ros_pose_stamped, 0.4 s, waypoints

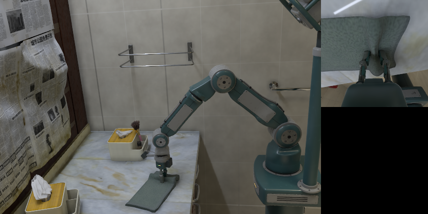R 542 95 16, 1 0 -100, -28 -96 0, 21. Base. Camera 276 1415 873, 18 -92 -36, -98 -16 -7
pose: {position: {x: 0.5421, y: 0.0947, z: 0.0163}, orientation: {x: -0.990, y: 0.143, z: -0.003, w: 0.001}}
gripper: {position: 0.0213}
base: {forward: 0.0000, left: 0.0000, turn_left: 0.000}

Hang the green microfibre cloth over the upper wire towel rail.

pose: {position: {x: 0.5419, y: 0.0949, z: 0.0128}, orientation: {x: -0.989, y: 0.147, z: -0.006, w: 0.002}}
gripper: {position: 0.0099}
base: {forward: -0.0001, left: -0.0002, turn_left: 0.000}
